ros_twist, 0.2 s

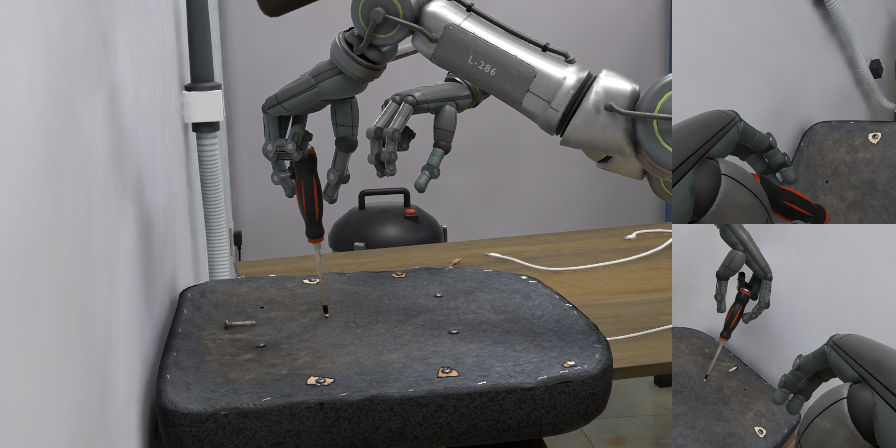R 829 -82 374, 27 41 -87, 70 54 47, 44, tips 18 24 148, 28 86 149, 8 86 149, -12 48 79, -26 47 71. L 913 174 411, 9 1 -100, -87 50 -8, 35, tips 18 -29 148, 28 -82 149, 7 -82 149, -12 -48 79, -26 -47 70. Camera 677 1450 672, 16 -96 -23, -99 -15 -4

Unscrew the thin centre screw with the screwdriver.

right_twist: {linear: {x: 0.000, y: 0.000, z: 0.000}, angular: {x: 0.00, y: 0.00, z: 0.00}}
right_gripper: {position: 0.044}
right_thumb: {thumb_x: 0.000, thumb_y: 0.000, thumb_z: 0.000}
right_index: {index_x: 0.000, index_y: 0.000, index_z: 0.000}
right_middle: {middle_x: 0.000, middle_y: 0.000, middle_z: 0.000}
right_ring: {ring_x: 0.000, ring_y: 0.000, ring_z: 0.000}
right_little: {little_x: 0.000, little_y: 0.000, little_z: 0.000}
left_twist: {linear: {x: -0.001, y: -0.001, z: 0.000}, angular: {x: -0.02, y: 0.02, z: -0.08}}
left_gripper: {position: 0.035}
left_thumb: {thumb_x: 0.000, thumb_y: 0.000, thumb_z: 0.000}
left_index: {index_x: 0.000, index_y: 0.000, index_z: 0.000}
left_middle: {middle_x: 0.000, middle_y: 0.000, middle_z: 0.000}
left_ring: {ring_x: 0.000, ring_y: 0.000, ring_z: 0.000}
left_little: {little_x: 0.005, little_y: 0.000, little_z: 0.000}
